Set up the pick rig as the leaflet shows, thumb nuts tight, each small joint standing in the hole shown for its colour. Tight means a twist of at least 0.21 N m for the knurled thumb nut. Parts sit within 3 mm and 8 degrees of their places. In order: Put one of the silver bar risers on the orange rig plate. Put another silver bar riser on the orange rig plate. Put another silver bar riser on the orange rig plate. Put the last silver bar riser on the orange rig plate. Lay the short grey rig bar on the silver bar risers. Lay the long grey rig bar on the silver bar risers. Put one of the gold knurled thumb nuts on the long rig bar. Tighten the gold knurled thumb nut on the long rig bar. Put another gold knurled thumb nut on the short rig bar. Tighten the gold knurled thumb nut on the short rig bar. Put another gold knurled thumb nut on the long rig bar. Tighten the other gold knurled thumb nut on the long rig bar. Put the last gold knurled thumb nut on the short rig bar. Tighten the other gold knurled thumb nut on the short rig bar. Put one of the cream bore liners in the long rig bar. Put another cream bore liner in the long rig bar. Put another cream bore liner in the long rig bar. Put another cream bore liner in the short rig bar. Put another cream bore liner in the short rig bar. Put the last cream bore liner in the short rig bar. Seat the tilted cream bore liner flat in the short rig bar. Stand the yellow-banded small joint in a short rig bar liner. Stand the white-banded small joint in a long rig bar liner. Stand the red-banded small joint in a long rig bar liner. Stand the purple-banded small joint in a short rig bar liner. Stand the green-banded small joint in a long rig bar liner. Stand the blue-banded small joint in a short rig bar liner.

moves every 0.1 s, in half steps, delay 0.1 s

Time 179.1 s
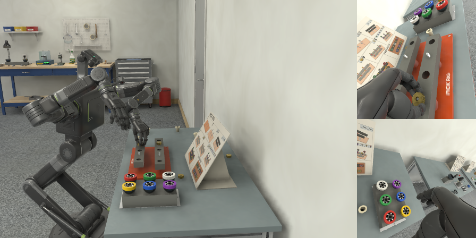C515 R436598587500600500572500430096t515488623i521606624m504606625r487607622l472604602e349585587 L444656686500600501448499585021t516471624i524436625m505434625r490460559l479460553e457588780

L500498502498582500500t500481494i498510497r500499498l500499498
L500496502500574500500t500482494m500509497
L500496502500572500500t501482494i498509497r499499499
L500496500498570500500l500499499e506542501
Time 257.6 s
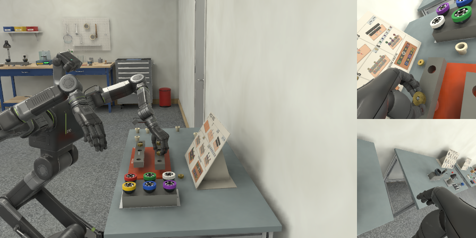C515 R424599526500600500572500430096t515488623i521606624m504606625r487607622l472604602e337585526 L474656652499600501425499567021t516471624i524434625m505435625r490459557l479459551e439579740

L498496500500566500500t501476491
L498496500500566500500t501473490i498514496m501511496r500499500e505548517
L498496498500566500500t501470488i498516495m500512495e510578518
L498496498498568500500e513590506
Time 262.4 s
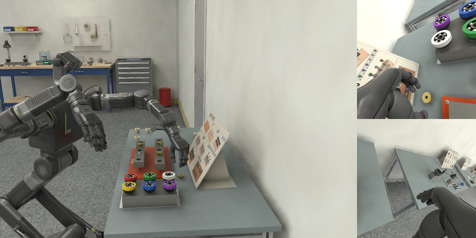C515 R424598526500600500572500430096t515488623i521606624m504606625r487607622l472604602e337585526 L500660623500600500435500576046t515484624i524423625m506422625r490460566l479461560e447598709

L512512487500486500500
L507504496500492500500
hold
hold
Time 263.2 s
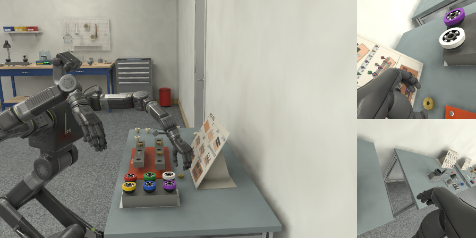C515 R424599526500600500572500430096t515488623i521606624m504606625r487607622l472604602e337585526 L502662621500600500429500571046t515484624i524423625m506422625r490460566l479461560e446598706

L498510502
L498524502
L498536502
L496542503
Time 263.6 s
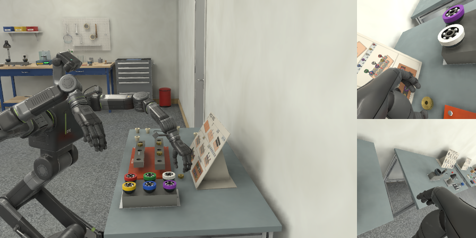C515 R424599526500600500572500430096t515488623i521606624m504606625r487607622l472604602e337585526 L502667621500600500429500571046t515484624i524423625m506422625r490460566l479461560e446601705

L498538502t500497500i500503500m500503500
L498528502t500491500i500509500m500508500
L498516502500500500500t500488500i500512500m500512500
L498506502t500489500i500513500m500512500
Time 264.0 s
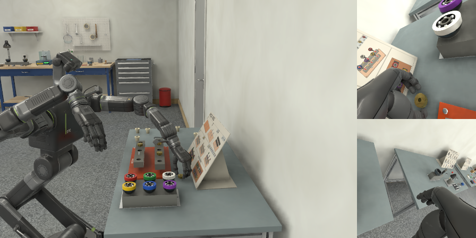C515 R424599526500600500572500430096t515488623i521606624m504606625r487607622l472604602e337585526 L502673621500600500429500571036t515478624i524428626m506428625r490460566l479461560e446605704

L498502502t500499500i499502500m500501500
Lt500495499i499501499m500501499r500499499l500500499
Lt501488496i499503498m500503497r500500497l500500497
Lt501487496i499505498m500505497l501500497
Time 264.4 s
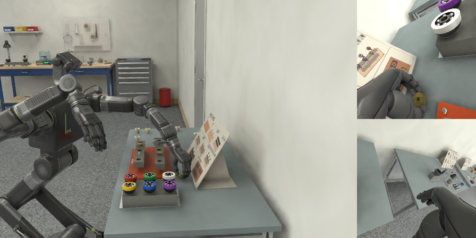C515 R424599526500600500572500430096t515488623i521606624m504606625r487607622l472604602e337585526 L502674621500600500429500571024t515472624i524434625m506433625r490460565l479461559e446605704

Lt501492498i499504499m500504499r500500497
Lt500491498i499507499m500506499r500500497l501499497
Lr500500497
L498496502r500500497l500500498
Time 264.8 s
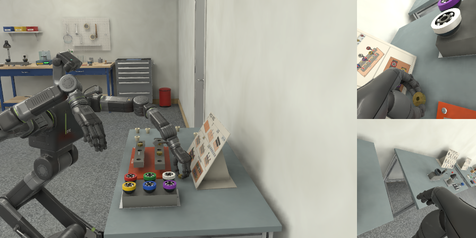C515 R424599526500600500572500430096t515488623i521606624m504606625r487607622l472604602e337585526 L502674621500600500429500571023t515472624i523435625m506433625r490460561l479460555e446605704

L498494502i500505498r500500497l500500498
hold
hold
Li499505499r499499498l500499498
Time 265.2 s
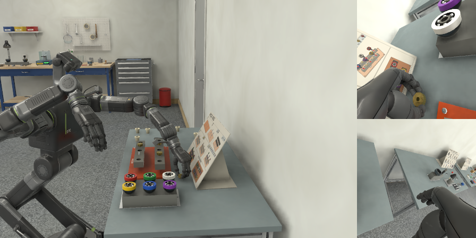C515 R424599526500600500572500430096t515488623i521606624m504606625r487607622l472604602e337585526 L502674621500600500429500571023t515472624i524435625m506434625r491460558l479460553e446605704

hold
L498492502t501489497
L498484502m500506498r500498499l500499499
L498472502500496500500t502488497
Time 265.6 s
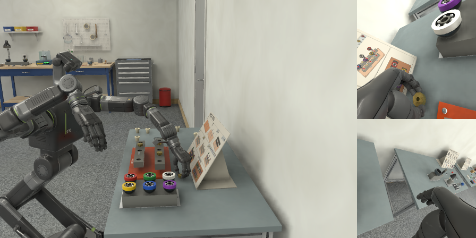C515 R424599526500600500572500430096t515488623i521606624m504606625r487607622l472604602e337585526 L502673621500600500429500571023t515472624i524435625m506434625r490459557l478459551e446605704

L496462503500488500500
L495452503500478500500t502487497i499506499m499507498r500499499e499458496
L493446505500470500500t501485496i499507498m499508497e497450496
L489444508500466500500i499508498e495450497
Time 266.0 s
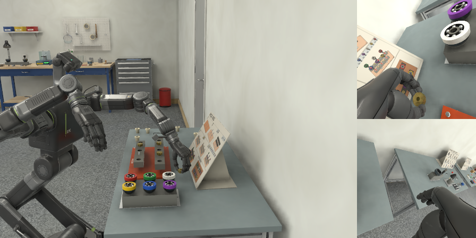C515 R424599526500600500572500430096t515488623i521606624m504606625r487607622l472604602e337585526 L501664621500600500420500560023t516472624i524435625m506434625r490457556l478459551e446597705

L484444511500462500500t501484496i499509498m500509497
L476448515500462500500
L469454518500462500500
L466460523500462500500
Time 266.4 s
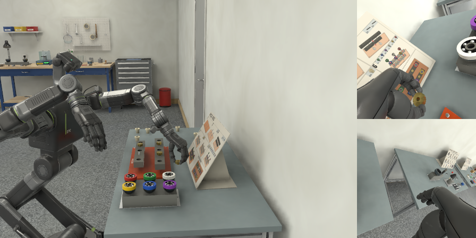C515 R424599526500600500572500430096t515488623i521606624m504606625r487607622l472604602e337585526 L497654624500600500407500537022t515472624i524435626m506434625r490457556l478459551e445587705

L460466526500462500500
L457474529500462500500e491462498
L453482530500462500500
L451488530500462502500
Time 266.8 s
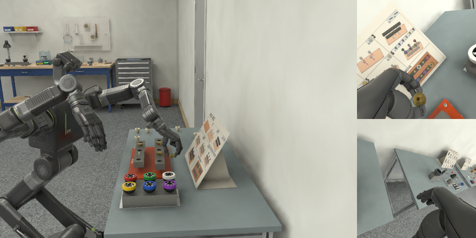C515 R424599526500600500572500430096t515488623i521606624m504606625r487607622l472604602e337585526 L489649628501600499401501513022t515472624i524436626m506434625r490457556l478459551e444582707

L451494530500462502500
L451496530500462502500
L449500531502462502500
L449500531502462502500e493484485
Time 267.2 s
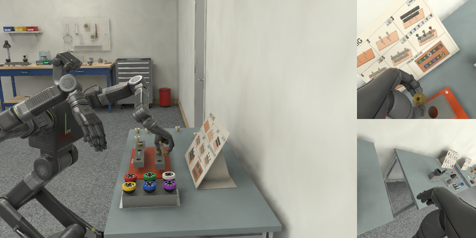C515 R424599526500600500572500430096t515488623i521606624m504606625r487607622l472604602e337585526 L480648634501600499401500486022t515472624i524436626m506434625r490457556l478459551e442577707

L449500531500462500500
L451500530500462500500
L449502531500462502500
L449500531500460502500
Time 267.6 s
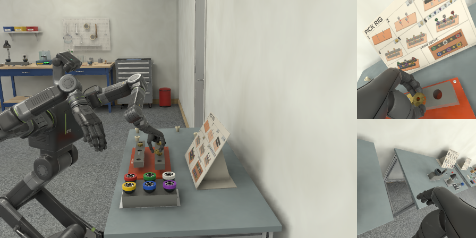C515 R424599526500600500572500430096t515488623i521606624m504606625r487607622l472604602e337585526 L468648641501600500410501457022t515472624i524436626m506434625r490457556l478459551e441574705

L451500528500462502500
L451500528500462502500e496492489
L449502531500462502500
L451500532500462500500
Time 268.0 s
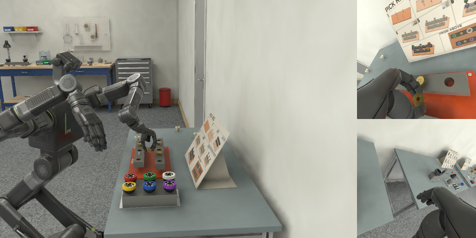C515 R424598526500600500572500430096t515488623i521606624m504606625r487607622l472604602e337584526 L458649647501600500425500433022t515472624i524436626m506434625r490457556l478459551e441573704

L451500530500462502500
L456500527500466502500
L462500524500472502500
L471500518500478500500
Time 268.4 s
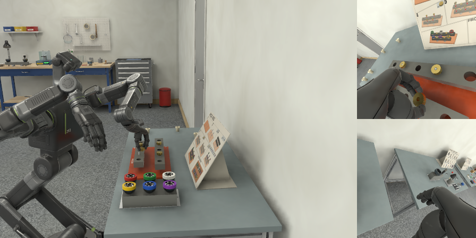C515 R424599526500600500572500430096t515488623i521606624m504606625r487607622l472604602e337585526 L449649652501600500444500417022t515472624i524436626m506434625r490457556l478459551e441574703

L480498512500484500500
L489498508
L495498505500498502500
hold
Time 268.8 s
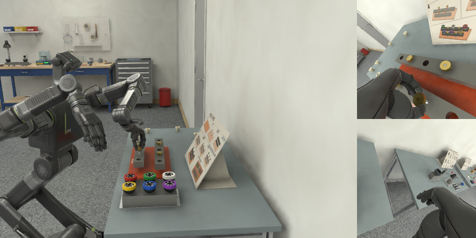C515 R424599526500600500572500430096t515488623i521606624m504606625r487607622l472604602e337584526 L446649653501600500450500414022t515472624i524436626m506434625r490457556l478459551e441574703

hold
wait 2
L500500502
hold
hold
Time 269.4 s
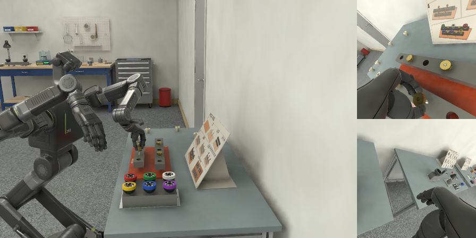C515 R424599526500600500572500430096t515488623i521606624m504606625r487607622l472604602e337584526 L447650653500600500450500414022t515472624i524436626m506434625r490457556l478459551e441574704

hold
L498500502
L498504502
L498506502
L498508502
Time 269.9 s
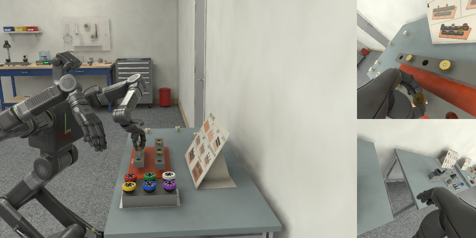C515 R424599526500600500572500430096t515488623i521606624m504606625r487607622l472604602e337584526 L447650653500600500450500414022t515472624i524436626m506434625r490457556l478459551e441575703

L498510502
L498510502
L498508502
L498508502
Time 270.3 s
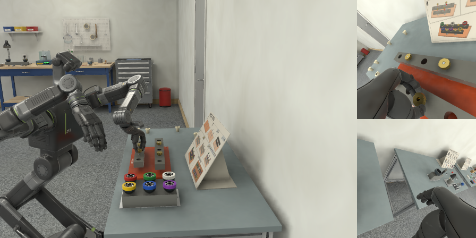C515 R424599526500600500572500430096t515488623i521606624m504606625r487607622l472604602e337584526 L447653653500600500450500414022t515472624i524435626m506434625r490457556l478459551e442576703

L498510502
L498510502
L498508502
L498498502
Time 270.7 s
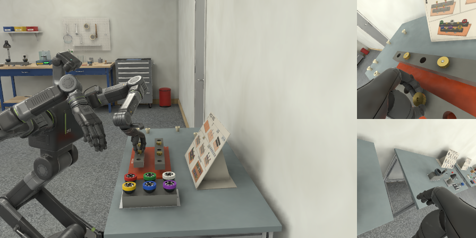C515 R424599526500600500572500430096t515488623i521606624m504606625r487607622l472604602e337584526 L447654654500600500450500414022t515472624i524435626m506434625r490457556l478459551e442577703

hold
hold
hold
hold
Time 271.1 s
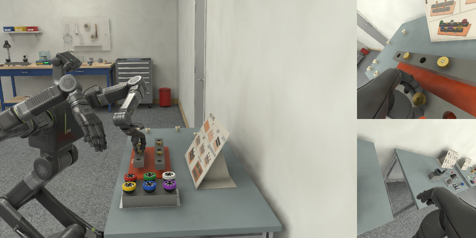C515 R424599526500600500572500430096t515488623i521606624m504606625r487607622l472604602e337585526 L447654654500600500450500414022t515472624i524435626m506434625r490457556l478459551e442577703

hold
L498500500500510500500
L498500500500526500500
L498500502500560500500
L500500502498592500500t503484495i498509497m500508497
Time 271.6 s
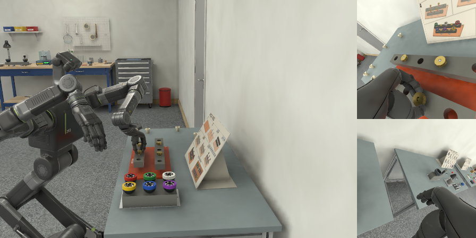C515 R424599526500600500572500430096t515488623i521606624m504606625r487607622l472604602e337584526 L447654654500600500433500425022t515472624i524435626m506434625r490457556l478459551e442576705

L500500502498608500500e497482568
L498500502500610500500
L498500500500610498500e492488591
L498500500498610500500
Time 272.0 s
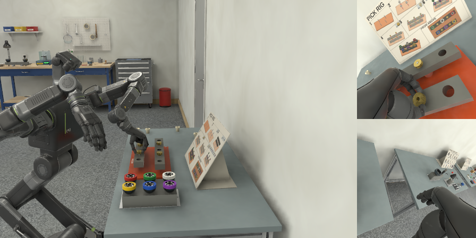C515 R424599526500600500572500430096t515488623i521606624m504606625r487607622l472604602e337584526 L447655654500600500400500494022t516472624i524436625m506435625r490457556l478459551e441573721

L498498500498610500500e481508610
L498498502498610500500
L498500502498604500500e472508587
L498500500500600500500e472486563
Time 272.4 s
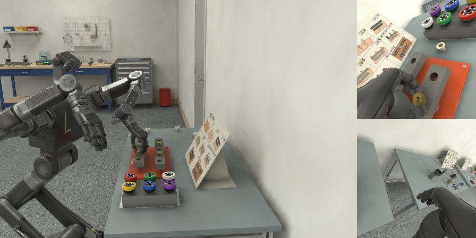C515 R424598526500600500572500430096t515488623i521606624m504606625r487607622l472604602e337584526 L447655654499600500424499565022t516472624i524436625m506435625r490457556l478459551e436575742

L498500500500584500500t500483495m500507498e477472527
L498500500498566500500
L498500500498554500500
L500498500498550500500e499506506
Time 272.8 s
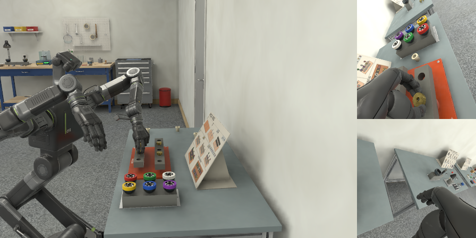C515 R424598526500600500572500430096t515488623i521606624m504606625r487607622l472604602e337584526 L447655654500600501461499592022t515473624i524436625m506435625r490457556l478459551e433570746

L500498500500550500500e510546520
L500500500500556500500e518582531
Re498496500 L500500500498560500500e521600524
L500498500498564500500e520598510
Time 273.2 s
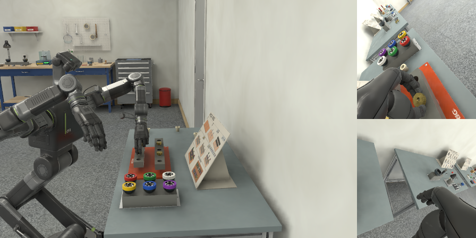C515 R424598526500600500572500430096t515488623i521606624m504606625r487607622l472604602e337585526 L447655654500600500498500600022t516473624i524436625m506436625r490457556l478459551e434578749

L500498502500580502500e526592485
L500500500502596502500
L498498500500590502500
L498498500498570500500t499485496i499507498m500505498
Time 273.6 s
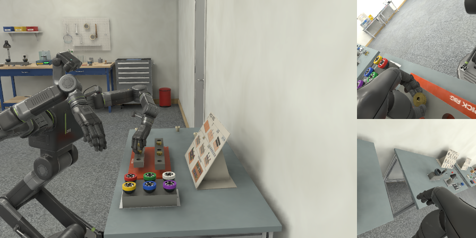C515 R424598526500600500572500430096t515488623i521606624m504606625r487607622l472604602e337585526 L447655654500600501553499585022t517473624i524436625m506436625r490457556l478459551e439595747

Lt499494498i500503499m500502499
L498500500500498500500t499500500i500499500m500499500
L498500500502452502500t500501500m500499500e487482529
L498500502502414502500t500501500i499498500m500498500
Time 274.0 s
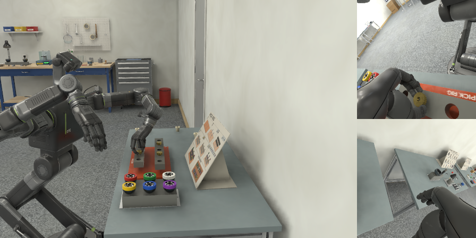C515 R424598526500600500572500430096t515488623i521606624m504606625r487607622l472604602e337584526 L447655653500600500566500576025t517474624i524435625m506435625r490457556l478459551e442599742

L498498502500406500500t500502500i500498500m500497500e472454553
L496498503498418498500t500503500i500497500m500496500
L498496502500426500500e481442518
L498498502500430500500t500501500i500497500m500498500r500501502l500501501
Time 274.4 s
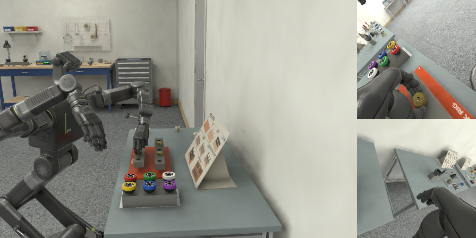C515 R424598526500600500572500430096t515488623i521606624m504606625r487607622l472604602e337584526 L447655654500600500510500600031t516477624i524432625m506431625r490457556l478459551e437591751

L496496501500432500500t499500500r500502506l500502505e493472504
Re500500500 L496498501498434500500m500499500r500501504l500501504e499510506
Re500500500 L498498502498432500500r500501503l500501503e506528501
L500498502500424500500r500501505l501501504
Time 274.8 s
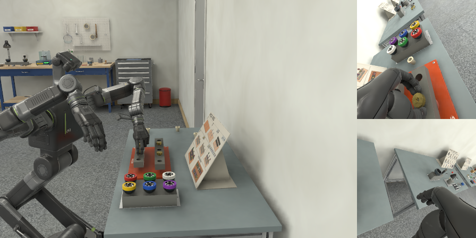C515 R424599526500600500572500430096t515488623i521606624m504606625r487607622l472604602e337584526 L446655654499600500462500593033t515478624i524430625m506430625r490459560l478460555e435585752

L500496500500416498500l501501504
L500496500500408498500r500500504l501500504
L500498500500396500500e534496414
L500498500500388500500r500500501
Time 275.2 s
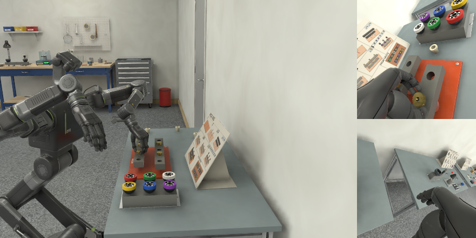C515 R424598526500600500572500430096t515488623i521606624m504606625r487607622l472604602e337584526 L447655654500600500416500554033t515478624i524429625m506430625r490460565l479461559e439588746

L500500500502384500500e531494378
L498500502502382500500e520492376
L498500502502382500500e504462375
L496498503502384502500e489436382
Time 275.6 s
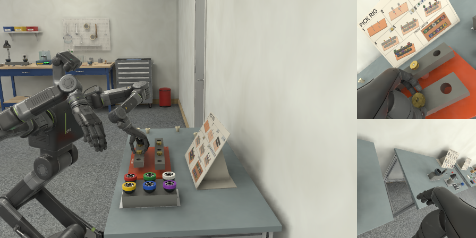C515 R424598526500600500572500430096t515488623i521606624m504606625r487607622l472604602e337584526 L447655653500600499403500475033t515478624i524429625m506430625r490460566l479461560e445587723

Re502504500 L499498504502384502500e482448400
L498494502502392500500t500496500i500504500m500504500
L498498502502412502500t500495500i500505500e494496450
Re498500500 L498500502500446502500t500495500m500504500e491486467
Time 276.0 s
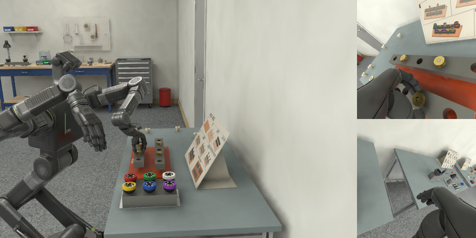C515 R424599526500600500572500430096t515488623i521606624m504606625r487607622l472604602e337584526 L447655653500600500454500411028t515475624i524432625m506432625r490460566l479461560e442579702

L498498502500486500500t500496500i500505500m500499500
L496498503500528500500t500501500i499500500m500501500
L498496502500572500500t500494498i499502499m500503499l500500499
L498498502500602500500t501489497i499506498m500506498r500500497l500500497e496474544
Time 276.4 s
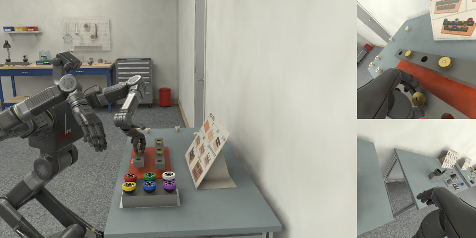C515 R424599526500600500572500430096t515488623i521606624m504606625r487607622l472604602e337584527 L447655653500600500442500418025t515473624i524434625m506432625r490460566l479461559e441575703

L498498502500614500500t500490498i499505499e501486565
L498498502500616500500t500490498i499505499m500506498r500500497
L498498502500616500500t500488497i499506499m500506498r500500497l501499498
L498496502500614500500t500486496m500507498l501499498e488494606
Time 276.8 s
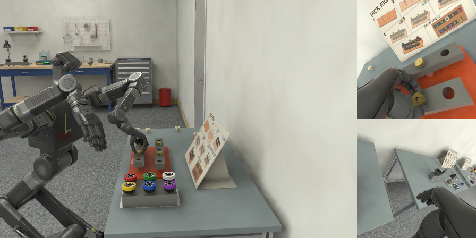C515 R424599526500600500572500430096t515488623i521606624m504606625r487607622l472604602e337584527 L447655653500600500401500488023t516472624i523435625m506433625r490460562l479461556e441574719

L498498502498614500500t500484495i499507498r500500497l501499498
L500498502498612500500r500500497l500500498e476506615
L501498504498606500500l500500498
L500498502498600500500m500507497r500499497l500500498
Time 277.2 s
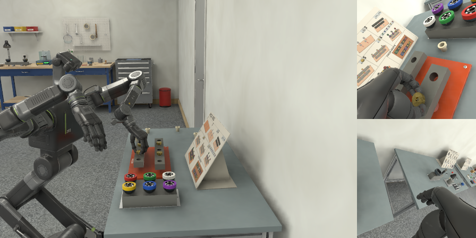C515 R424598526500600500572500430096t515488623i521606624m504606625r487607622l472604602e337584527 L446655654500600501422499562022t516472624i523435625m506433625r491460559l479460553e437574741

L500498502498582500500e478492543
L502496502498564500500
L502498502498554500500t499485496r499499499l500499499
L502496502498552500500
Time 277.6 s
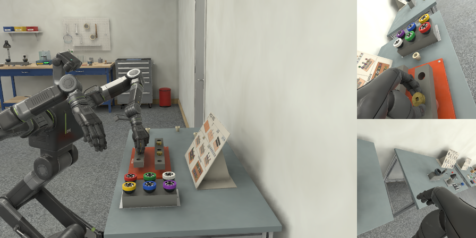C515 R424599526500600500572500430096t515488623i521606624m504606625r487607622l472604602e337584527 L446655654500600501457499590022t516472624i523435625m506434625r491459557l479460552e434572746

L502496500500552500500e505526515
L502498500500554500500i500506498r500498499l500499499e515568526
L502498500500556500500e521592524
L502496502498558500500e518590511
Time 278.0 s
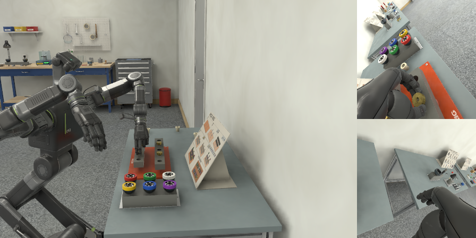C515 R424598526500600500572500430096t515488623i521606624m504606625r487607622l472604602e337584527 L446655654500600501494499600022t516473624i524436625m506434624r490458556l478458551e434577749

L502496500498568502500e522594496
L502496500500588502500
L500496500500594500500
L500496498498580500500
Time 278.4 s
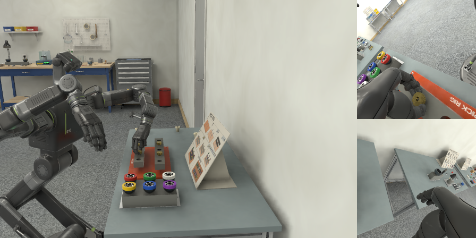C515 R424598526500600500572500430096t515488623i521606624m504606625r487607622l472604602e337584527 L447655654501600501554499584022t517472624i524435625m506434624r490457556l478458551e440597745

L500496498498556502500
L500496498500528502500
hold
Lt497484495m500506498
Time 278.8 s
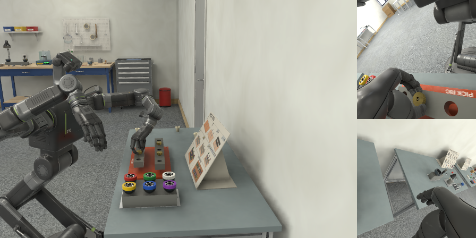C515 R424598526500600500572500430096t515488623i521606624m504606625r487607622l472604602e337584527 L447655654500600500573500568022t517472624i524435625m506434624r490457556l478458551e442600740

hold
L498498500500500500500
hold
hold
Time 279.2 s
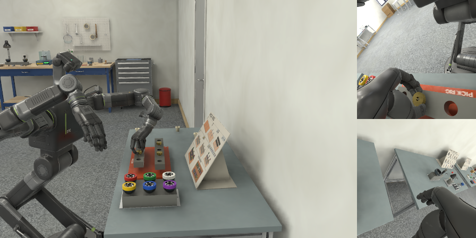C515 R424598526500600500572500430096t515488623i521606624m504606625r487607622l472604602e337584527 L447655654500600500573500568022t517472624i524435625m507434625r490457556l478458551e442600740

hold
L500496498500490502500t498489497i499504499m500504499
L500496498500472502500t499497500i500501500m500501500
L500496498500438500500t500501500i500499500m500499500
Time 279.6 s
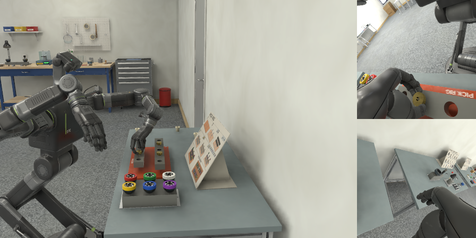C515 R424599526500600500572500430096t515488623i521606624m504606625r487607622l472604602e337584527 L447655654500600500570500572023t517472624i524435625m507434625r490457556l478458551e442600741

L498496498500410500500t500501500i500499500m500498500e474464554
L496496501500406500500t500501500i500498500m500497500
L495496503500418500500t501501500i500498500m500497500e477444529
L496498503500426500500i500498500
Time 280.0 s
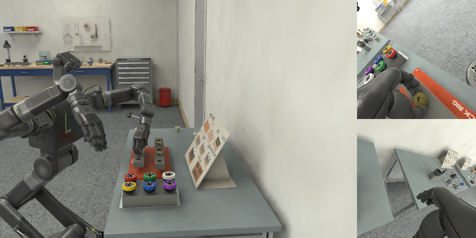C515 R424598526500600500572500430096t515488623i521606624m504606625r487607622l472604602e337584526 L447655653500600501513499599029t516476625i525432625m507431625r490457556l478458551e437591751

L498498502498430500500t501501499
L496500501498432500500e495478503
Re502504500 L496498501500434500500e502508500
L498498502500430500500t499501500i500499500r500501502l500501501e509532494
